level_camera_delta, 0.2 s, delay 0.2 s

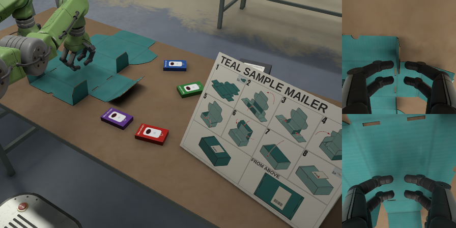R -354 674 1029, -15 98 9, -60 -1 -80, 20, tips 18 -18 130, 18 18 131, -18 18 131, -18 -18 131. L -501 653 1022, 0 100 0, -84 0 54, 20, tips 18 18 130, 18 -18 131, -18 -18 131, -18 18 130. Base. Camera 1494, 0 67 74, 100 0 0

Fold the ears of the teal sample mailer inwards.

R499543499501492499501t501500501i500500500m500500500r500500500 L500512499500500500501t500500500i500500500m500501500r500500501 B500500500
